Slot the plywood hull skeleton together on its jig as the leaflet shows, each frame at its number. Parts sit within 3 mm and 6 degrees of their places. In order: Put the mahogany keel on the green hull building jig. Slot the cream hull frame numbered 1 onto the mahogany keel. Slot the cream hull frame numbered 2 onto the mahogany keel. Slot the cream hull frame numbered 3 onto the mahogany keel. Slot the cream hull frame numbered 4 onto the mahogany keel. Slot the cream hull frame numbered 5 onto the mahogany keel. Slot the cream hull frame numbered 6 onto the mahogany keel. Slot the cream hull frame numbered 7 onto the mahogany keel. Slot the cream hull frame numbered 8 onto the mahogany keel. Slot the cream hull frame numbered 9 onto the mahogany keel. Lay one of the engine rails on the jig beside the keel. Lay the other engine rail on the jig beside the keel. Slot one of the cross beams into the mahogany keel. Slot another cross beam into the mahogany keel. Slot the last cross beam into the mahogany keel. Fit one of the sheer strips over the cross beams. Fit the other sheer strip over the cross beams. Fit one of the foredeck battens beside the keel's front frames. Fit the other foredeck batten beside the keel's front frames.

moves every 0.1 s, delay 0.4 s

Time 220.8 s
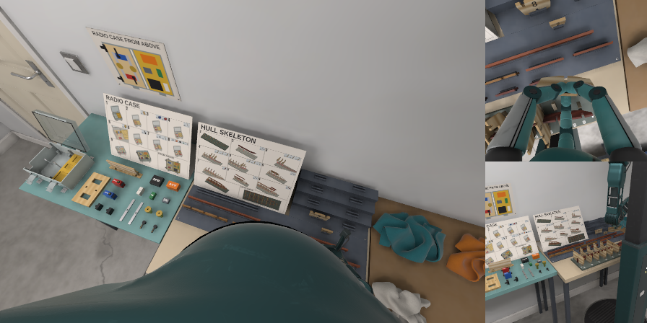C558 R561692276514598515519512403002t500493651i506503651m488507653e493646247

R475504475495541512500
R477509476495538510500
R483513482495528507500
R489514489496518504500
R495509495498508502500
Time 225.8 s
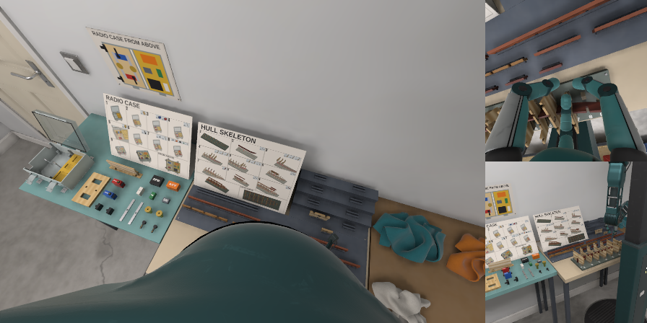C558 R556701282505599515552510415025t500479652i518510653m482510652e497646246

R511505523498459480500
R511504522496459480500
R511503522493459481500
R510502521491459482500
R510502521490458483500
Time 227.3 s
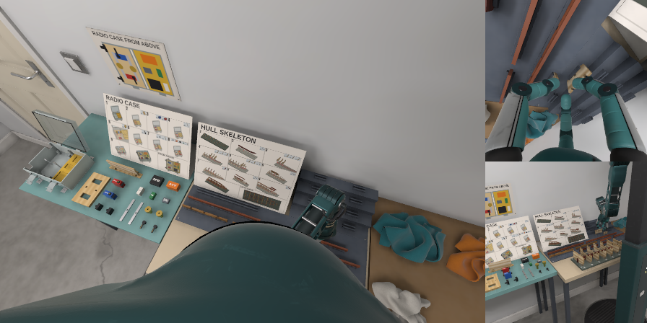C558 R572705316520595525505473596025t500479652i518510653m482510652e520643267

R504502514487456502500
R503505513489458503500
R503507512492461503500
R503510509495469502500
R502511505497480501500
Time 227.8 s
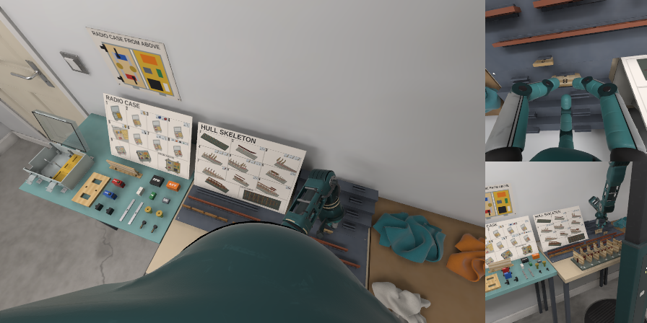C558 R575706323506599509431498573025t500479652i518510653m482510652e523639276

R500507502499490501500
hold
hold
hold
hold
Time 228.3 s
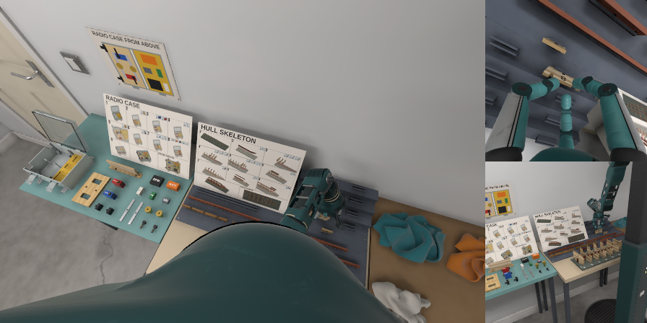C558 R576710327500600500405500532025t500479652i518510653m482510652e524638279

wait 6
Rt500493500i499499500m501500500
Rt500488503
Rt500487503
Rt500487502
Rt500490501
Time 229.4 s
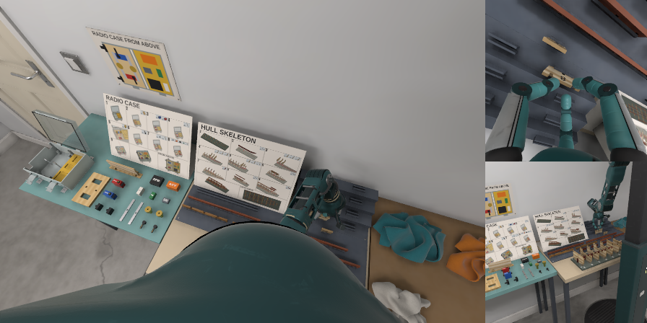C558 R576710327500600500405500532026t500477652i518510653m482510652e524638278

Rt500490500
Rt500490500
Rt500491499
Rt500491499
Rt500491499
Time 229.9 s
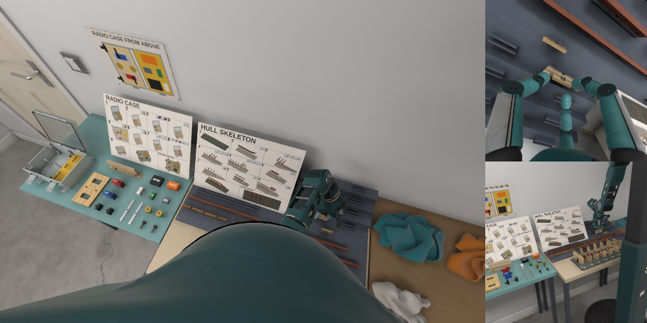C558 R576710327500600500405500532039t500456655i517510653m483510652e524638278

Rt500490498
Rt500491498
R500502500t500494498
R500507500
R499512500
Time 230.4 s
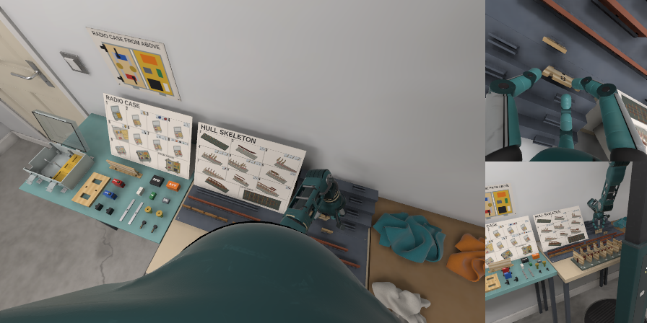C558 R576710327500600500405500532048t500443654i517510653m483510652e524638278

R499513500t500499500
R500509500
R500504500
hold
R500501500
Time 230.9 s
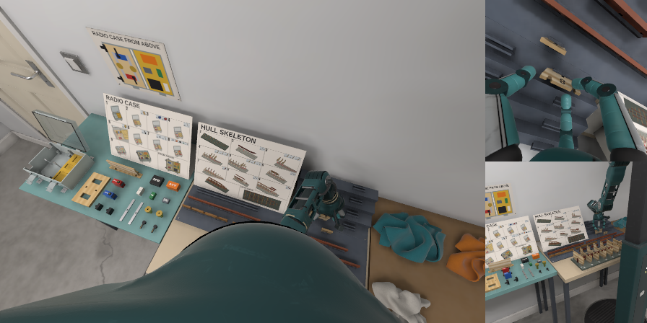C558 R576714327500600500405500532052t500437652i517510653m483510652e524638279

hold
hold
Ri493496500m507496500
hold
Ri493496500m507496500
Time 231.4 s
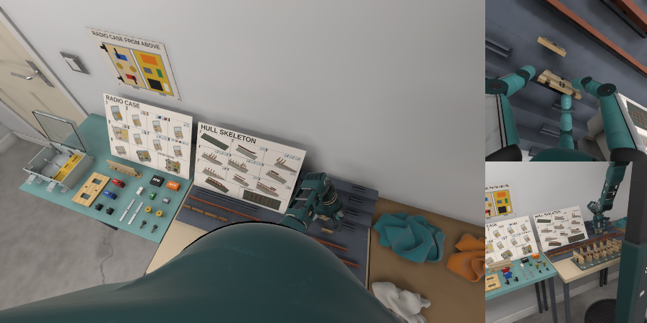C558 R576716327500600500405500532052t500437652i517510653m483510652e525637280

Ri494497500m506497500
hold
Ri495497498m506497499
Ri493496497m508495498
Ri491495495m510494496
Ri489494494m511493494
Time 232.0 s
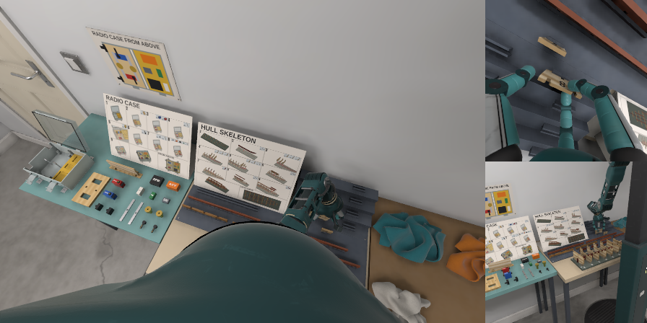C558 R576716327500600500405500532041t500437652i510506654m490506653e525637280

Ri488493492m512493492
Ri487492492m511494493
hold
R500499499
R500493500
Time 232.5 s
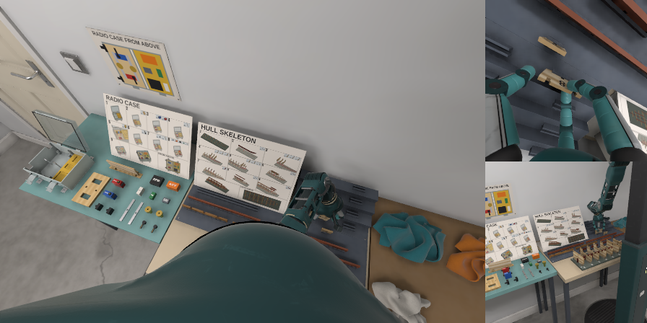C558 R576716327500600500405500532039t500437652i509505653m492505654e525637280

R500487499500501499500
R498484496500506497500
R495484492502513495500
R492485485505523491500
R489486479509533487500
R488489475512538487500
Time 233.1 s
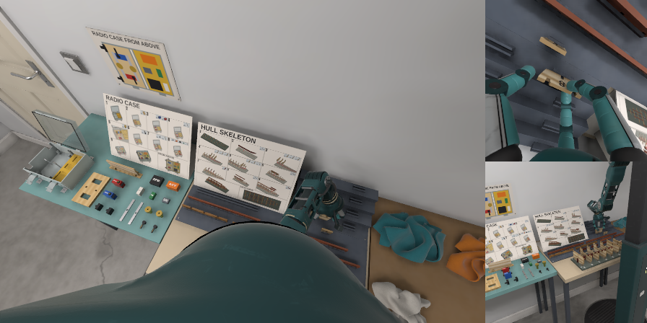C558 R576712327501600501406501533039t500437652i509505653m491505654e523639278

R488491473514540488500
R490492472516540490500
R490493473519540492500
R490494473521540494500
R491494473521539496500
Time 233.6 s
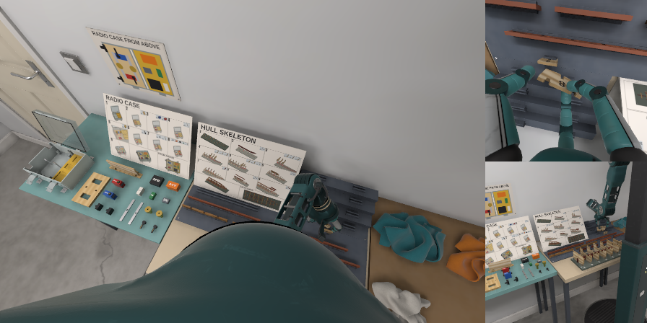C558 R571705317523597510437507578039t500437652i509505653m491505654e514644266

R491494472522538499500
R491494473523538501500
R491494473523538503500
R492494474523538506500
R492495475522538508500
